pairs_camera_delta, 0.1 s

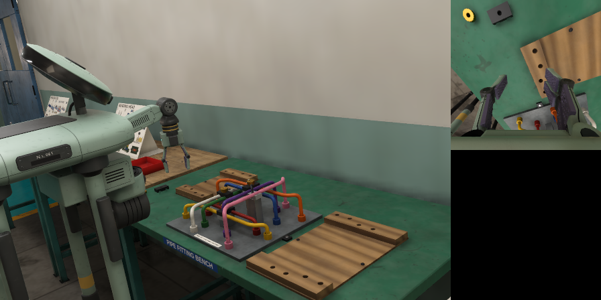R -193 66 1833, 13 96 26, 96 -19 22, 71. Base. Camera 652, -13 -95 -27

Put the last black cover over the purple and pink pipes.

position x=-35 y=+6 z=+45 rotation rx=-0.6 ry=-7.7 rz=-2.2
